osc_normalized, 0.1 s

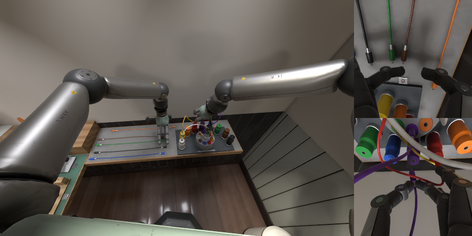R 645 -113 1008, 53 4 -85, -16 98 -6, 0, tips 0 -7 144, 23 48 152, 0 11 148, -23 50 150. L 606 130 890, -6 -1 -100, 99 15 -7, 26, tips 0 23 129, 23 -100 131, 0 -21 131, -23 -103 129. Base. Camera 137 6 1514, 69 6 -72, 8 -100 0

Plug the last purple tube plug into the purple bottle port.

[0.001, -0.004, -0.005, 0.028, 0.004, 0.000, 1.00, 0.000, 0.000, 0.000, 0.000, 0.000, 0.000, 0.000, 0.000, 0.000, 0.000, 0.000, 0.000, -0.004, -0.001, 0.000, 0.000, 0.002, -0.014, 0.55, 0.000, 0.014, 0.000, 0.000, 0.000, 0.000, 0.000, -0.014, 0.001, 0.000, 0.000, 0.000, 0.000, 0.000, 0.000]
